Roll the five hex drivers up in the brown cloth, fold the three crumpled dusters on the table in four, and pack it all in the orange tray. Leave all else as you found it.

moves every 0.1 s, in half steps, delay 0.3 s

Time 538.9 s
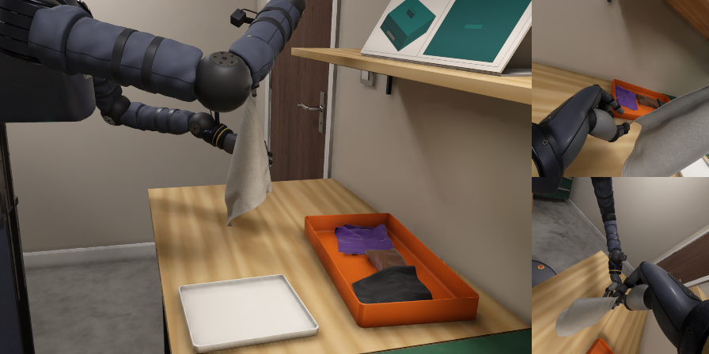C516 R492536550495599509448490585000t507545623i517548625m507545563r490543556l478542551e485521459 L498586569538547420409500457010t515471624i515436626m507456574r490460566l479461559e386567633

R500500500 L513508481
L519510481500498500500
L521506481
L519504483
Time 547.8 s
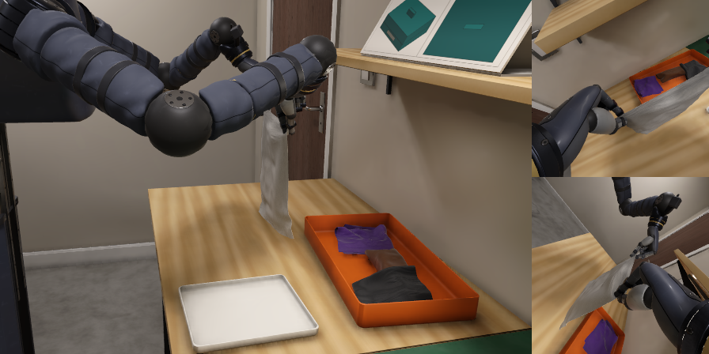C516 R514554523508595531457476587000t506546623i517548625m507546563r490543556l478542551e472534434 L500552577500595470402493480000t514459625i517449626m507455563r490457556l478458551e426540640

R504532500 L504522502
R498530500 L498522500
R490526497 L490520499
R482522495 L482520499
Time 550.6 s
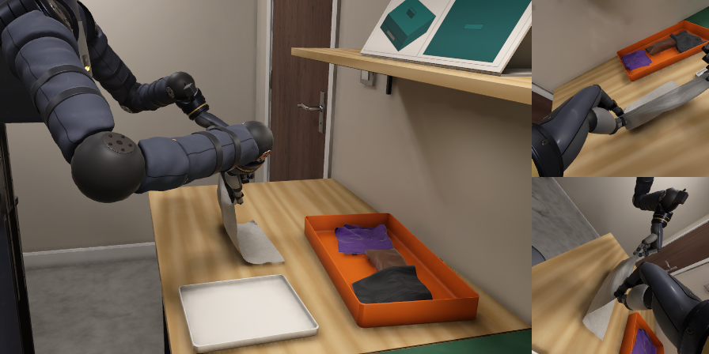C516 R486591516508595531457476587000t506546623i517548625m507546563r490543556l478542551e450546417 L472586570500595470402493480000t514459625i517449626m507455563r490457556l478458551e399555643

R490512497 L490510499
R492508497 L494508502
R496504498 L496506502
hold
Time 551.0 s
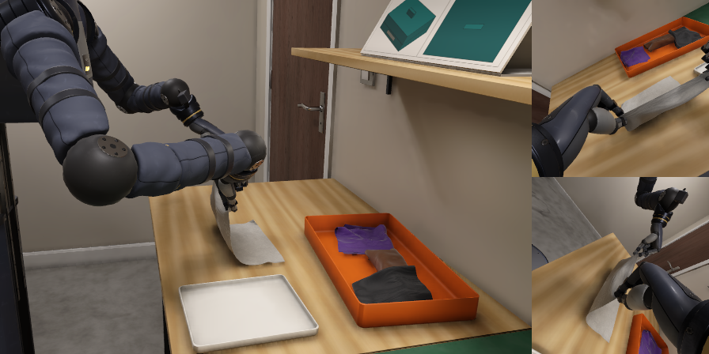C516 R483595515508595531457476587000t506546623i517548625m507546563r490543556l478542551e448547416 L469590569500595470402493480000t514459625i517449626m507455563r490457556l478458551e397555643

hold
hold
hold
hold
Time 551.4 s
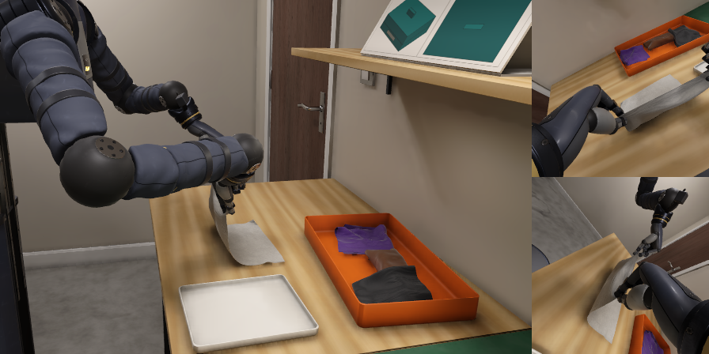C516 R482596515508595531457476587000t506546623i517548625m507546563r490543556l478542551e448547416 L469591569500595470402493480000t514459625i517449626m507455563r490457556l478458551e397555643

R502502500 L502502502
R504504500 L504504502
R508506501 L508508503
R512508501 L510510505
R516514503 L514516505502500498500
R518516503 L518520505
R522518504500502502500 L522522506502500498500
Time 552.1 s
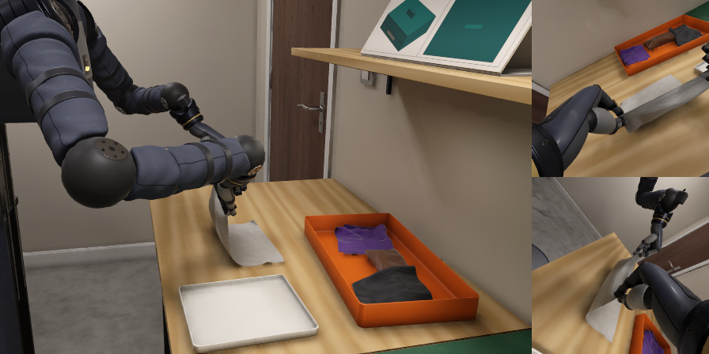C516 R484597515508595531457476587000t506546623i517548625m507546563r490543556l478542551e448548417 L470592569500595470402493480000t514459625i517449626m507455563r490457556l478458551e397556643

R524520504 L522524508
R522522504e511506515 L522526508500500498500
R522522504 L520526505500500498500
R522520504 L520526505502500498500
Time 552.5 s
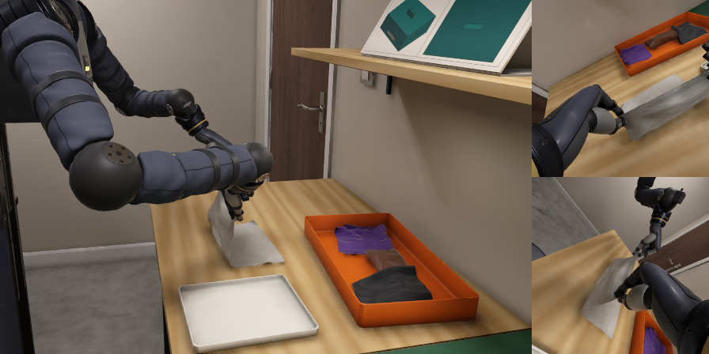C516 R488601516508595531458475587000t506546623i517548625m507546563r490543556l478542551e450550421 L474597570501596471402495480000t514459625i517449626m507455563r490457556l478458551e398557642

R522522504500500500500 L518526505502500496500
R520522503 L518528505
R520522503500502502500 L518528505
R520522503 L520528507502500498500
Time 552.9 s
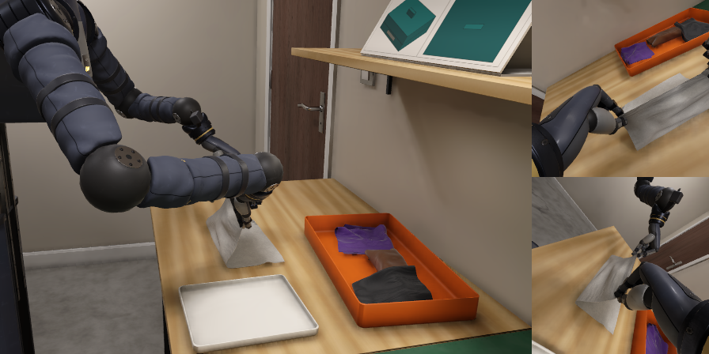C516 R492606517507595531458475587000t506546623i517548625m507546563r490543556l478542551e452552424 L479602571502596472402497480000t514459625i517449626m507455563r490457556l478458551e398559640

R520524503 L518528507
R520524501 L518528505502500498500
R520522501500500500500 L518528505
R518520503 L518528505502500496500
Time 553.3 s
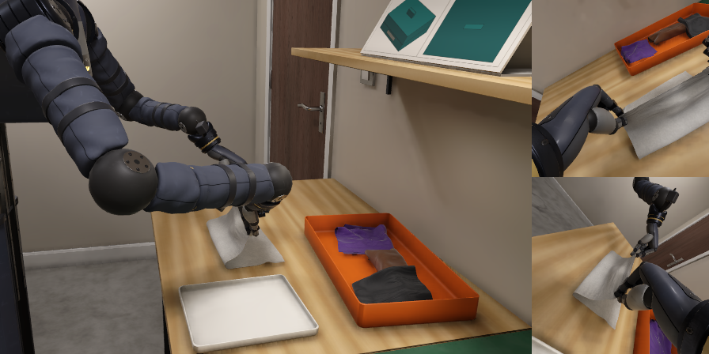C516 R496611518507595531458475587000t506546623i517548625m507546563r490543556l478542551e453554429 L483608572503596473402498481000t514459625i517449626m507455563r490457556l478458551e399560638

R518522503502502500500 L518528505
R520522503 L518528505
R520520503500500502500 L520526505502500498500e509504493
R522518504 L520524505502500496500e509504493
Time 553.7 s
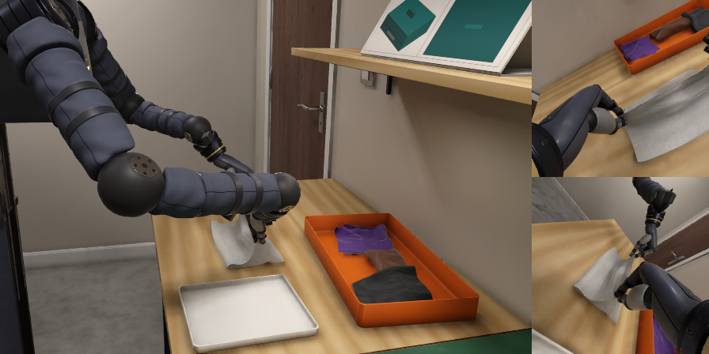C516 R500615519506595531459474587000t506546623i517548625m507546563r490543556l478542551e454557433 L486614573505597474402500481000t514459625i517449626m507455563r490457556l478458551e400562636

R522518504500502502500 L520522505502500496500e507506492
R518514503 L516520505502498496500e505506492
R514510501 L512514505e503504492
R508506501 L508508503502500498500e502502496
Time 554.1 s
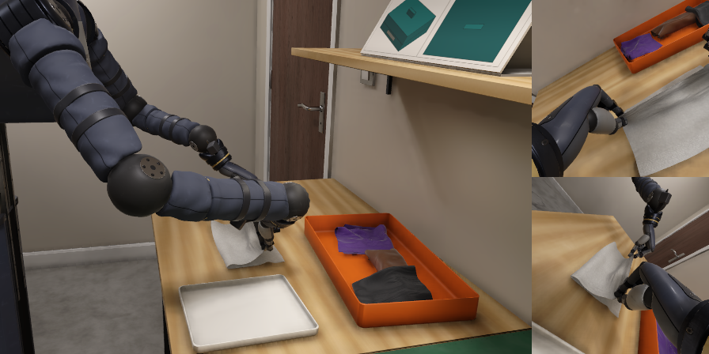C516 R504620520505595532460473587000t506546623i517548625m507546563r490543556l478542551e457558438 L491619574506597476402502481000t514459625i517449626m507455563r490457556l478458551e402563634

R506504500 L504506502
L502504502500500498500
hold
hold
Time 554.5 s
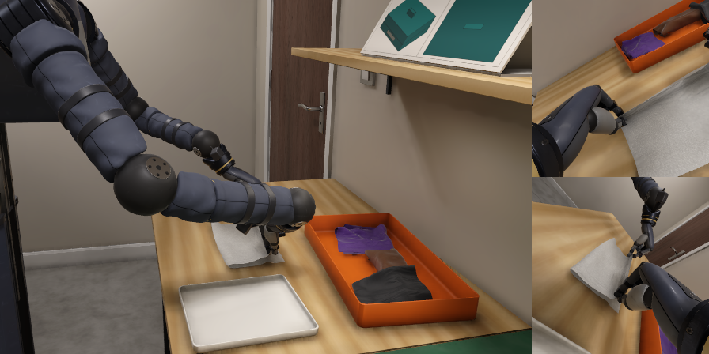C516 R507622521505595532460473588000t506546623i517548625m507546563r490543556l478542551e458559441 L493621574508597477402503480000t514459625i517449626m507455563r490457556l478458551e403564633

hold
Rt510516494i503484492m500499501r500500501 Lt502481492i503519491m500500501
Rt509503499i501496498m500499504r500499502l501498503 Lt502493497i501507497m500501505r500501502l501501503
Rt509489501i499511500m500498508r500499505l501497506 Lt501507499i499492499m500501509r500502507l501502507
Rt508484502i497516501m500499509r500498505l501498507 Lt500512500i497488500m499499508r500502509l500501505
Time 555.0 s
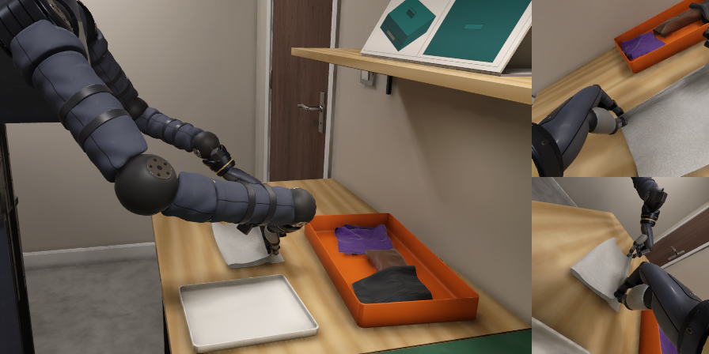C516 R507622521505595532460473588000t506546623i517548625m507545563r490543556l478542551e458559441 L493621574509597477402504480000t514459625i517449626m507455563r490457556l478458551e403564632

Rt510482502i497518501m500499507l500499505 Lt501513500i498487500m499500506r500501506l500501503
Ri498510500m500500502r500500502l500500503 Lt500508500i499492500r500501503l500500502
Rt501497500i500503500m500500502r500500502 Lt500502500r500500502
Rt499501500i500499500r500500502 Lm500500501r500500501
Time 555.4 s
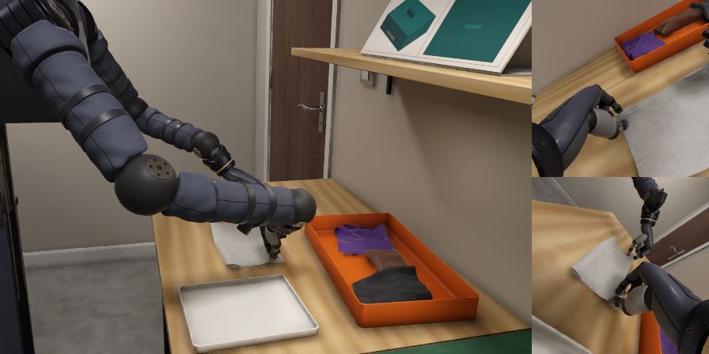C516 R507622520505595532460473588006t515532625i515562625m507543572r490541562l479539558e458559441 L493622575509597477402504480007t515469624i515438625m506455572r490460565l478460557e403564633

Rr500500502 Li500500501l501500501
Rr500500502
hold
Rr500499501 Ll500501501
Rr500499501
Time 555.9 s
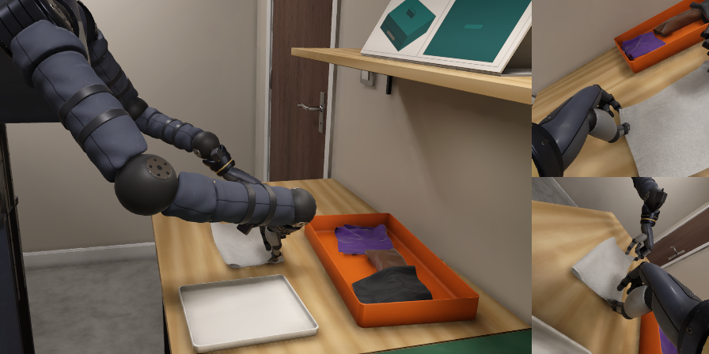C516 R507622520505595532460473588010t515529625i515565625m507543574r490541565l479539559e458559441 L493621575509597477402504480010t515471624i516435626m506456574r490460566l479460559e403564633

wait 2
R502500498 L502500502
R504500496 L506500502
R509500493 L510498507
R513498489 L513498511
R515494485 L515494515
R515490485 L517488515
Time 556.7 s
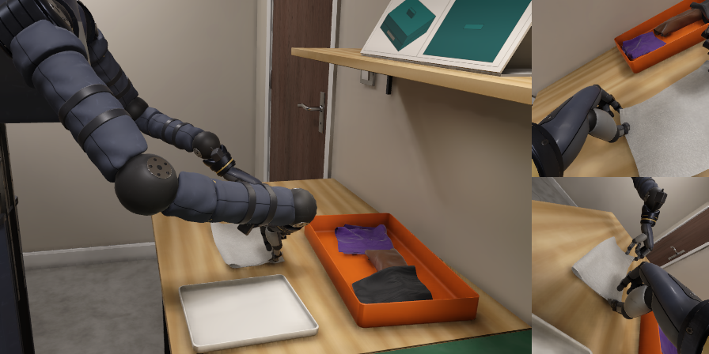C516 R507622520505595532460473588010t515529625i515565625m507543574r490540566l479539559e458558441 L494621575509597477402504480010t515471624i516435626m506456574r490460566l478461560e403564633

R511482487 L513482517
R509474491 L509476517
R504472494 L503472518500502500500
R500474498 L499472520
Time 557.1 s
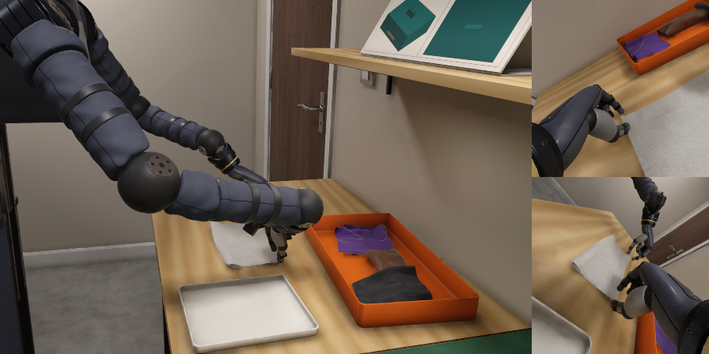C516 R511620517505595532460473588010t515529625i515565625m507543574r490540566l479539559e459557440 L497620578508597477402504480010t515471624i516435626m506456574r490460566l478461560e405562634

R496478502496502502500 L494476522500504500500
R492480505494504502500e505486486 L492478524500508500500
R489482507494502502500 L490478525500508500500
R489482507494502502500 L488478525500508500500
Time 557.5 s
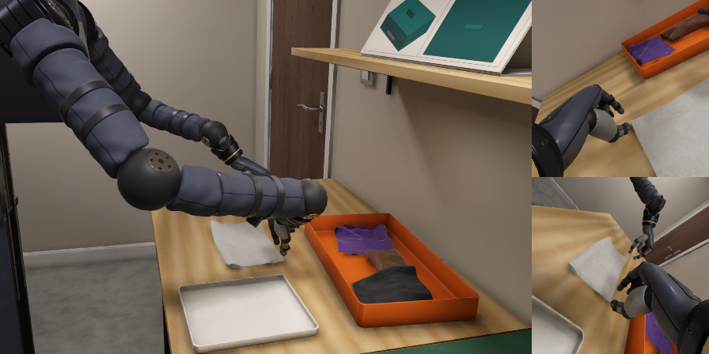C516 R511614516505595531460473588010t515529625i515565625m507543574r490540566l479539559e460555438 L497614582508597477402504481010t515471624i516435626m506456574r490460566l478461560e404558638

R490482505494504502500 L488478525500508500500
R489482507494504502500 L488480525500508500500
R489482507494502502500 L488478523500508500500
R490482505494502502500 L488478523500508502500
